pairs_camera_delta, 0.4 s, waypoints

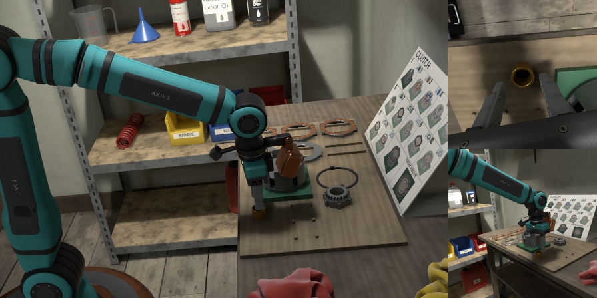R 81 119 1279, 13 87 48, -11 -47 88, 46. Camera 793, -13 -87 -48

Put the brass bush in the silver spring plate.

position x=+4 y=+30 z=+16 rotation rx=+0.0 ry=+0.1 rz=-0.1
